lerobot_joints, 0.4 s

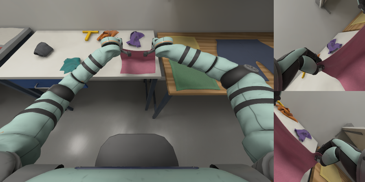R joints 75 43 -61 91 42 -78 95, 680 -106 929, 40 0 -92, 92 0 40, 0, tips 13 37 102, 17 46 104, 3 46 103. L joints 61 29 -36 89 32 -85 76, 681 101 929, 40 0 -92, -92 0 -40, 0, tips 13 -36 103, 17 -47 105, 4 -45 103. Torso joints 202. Base. Head 0 50. Camera 161 0 1305, 49 0 -87, 0 -100 0
{"right_j1.pos": 75.5, "right_j2.pos": 42.5, "right_j3.pos": -61.2, "right_j4.pos": 90.7, "right_j5.pos": 41.8, "right_j6.pos": -78.1, "right_j7.pos": 94.5, "right_grip.pos": 0, "right_thumb_x.pos": 12.7, "right_thumb_y.pos": 36.7, "right_thumb_z.pos": 101.9, "right_index_x.pos": 16.9, "right_index_y.pos": 46.4, "right_index_z.pos": 104.1, "right_middle_x.pos": 3.5, "right_middle_y.pos": 46.4, "right_middle_z.pos": 103.1, "left_j1.pos": 61.3, "left_j2.pos": 28.6, "left_j3.pos": -35.9, "left_j4.pos": 89.4, "left_j5.pos": 32.4, "left_j6.pos": -84.5, "left_j7.pos": 75.6, "left_grip.pos": 0, "left_thumb_x.pos": 12.7, "left_thumb_y.pos": -36.0, "left_thumb_z.pos": 102.8, "left_index_x.pos": 17.0, "left_index_y.pos": -46.9, "left_index_z.pos": 105.1, "left_middle_x.pos": 3.5, "left_middle_y.pos": -45.1, "left_middle_z.pos": 103.3, "t1.pos": 202.2, "forward.pos": 0.0, "left.pos": 0.0, "turn_left.pos": 0.0, "pan.pos": 0.0, "tilt.pos": 50.0}

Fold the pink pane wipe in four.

{"right_j1.pos": 64.8, "right_j2.pos": 44.0, "right_j3.pos": -63.9, "right_j4.pos": 102.7, "right_j5.pos": 16.7, "right_j6.pos": -81.7, "right_j7.pos": 109.2, "right_grip.pos": 0, "right_thumb_x.pos": 14.1, "right_thumb_y.pos": 45.0, "right_thumb_z.pos": 98.2, "right_index_x.pos": 16.7, "right_index_y.pos": 39.4, "right_index_z.pos": 101.3, "right_middle_x.pos": 3.6, "right_middle_y.pos": 44.8, "right_middle_z.pos": 102.5, "left_j1.pos": 49.7, "left_j2.pos": 30.2, "left_j3.pos": -41.1, "left_j4.pos": 101.1, "left_j5.pos": 8.6, "left_j6.pos": -78.0, "left_j7.pos": 85.4, "left_grip.pos": 0, "left_thumb_x.pos": 14.6, "left_thumb_y.pos": -47.1, "left_thumb_z.pos": 98.1, "left_index_x.pos": 16.6, "left_index_y.pos": -36.8, "left_index_z.pos": 101.1, "left_middle_x.pos": 3.6, "left_middle_y.pos": -45.0, "left_middle_z.pos": 102.8, "t1.pos": 201.6, "forward.pos": -0.1, "left.pos": 0.0, "turn_left.pos": 0.0, "pan.pos": 0.0, "tilt.pos": 50.0}
